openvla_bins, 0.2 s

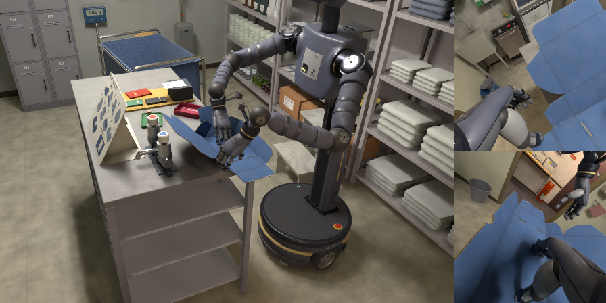R -11 -51 1688, -3 84 53, 26 52 -81, 83, tips 15 -3 124, 21 96 125, 4 95 125, -13 96 122, -28 96 106. L 15 35 1431, 1 68 74, 90 -33 29, 62, tips 15 -8 124, 21 -85 126, 4 -85 125, -13 -86 122, -28 -88 109. Base. Camera 1748, 2 -84 -55

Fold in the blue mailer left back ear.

128 128 128 128 128 128 222 128 128 128 128 128 128 128 128 128 128 128 128 128 128 128 128 128 128 128 128 128 164 128 128 128 128 128 128 128 128 128 128 128 128 128 128 128 128 128 128
